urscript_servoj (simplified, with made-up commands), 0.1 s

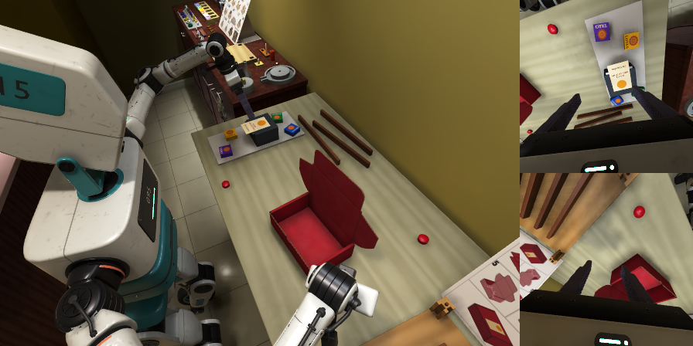R joints 91 58 -80 94 91 -77 -13, 563 -272 170, 32 23 -92, -75 66 -10, 70. L joints 107 79 -85 96 92 -98 21, 460 470 233, 25 -1 -97, -5 100 -2, 125. Torso joints 369. Base. Camera 382 -484 874, 6 67 -74, 97 -21 -11
right: servoj([1.5968, 1.0059, -1.4029, 1.6449, 1.5900, -1.3518, -0.2264])
right: rq_move(116)
left: servoj([1.8746, 1.3765, -1.4754, 1.6798, 1.6024, -1.7090, 0.3615])
left: rq_move(6)
set_torso([0.369])
set_base([0.000, 0.000, 0.0000])

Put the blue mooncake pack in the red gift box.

right: servoj([1.5989, 1.0049, -1.4030, 1.6467, 1.5879, -1.3542, -0.2238])
left: servoj([1.8879, 1.3676, -1.4537, 1.5376, 1.5511, -1.7857, 0.3150])
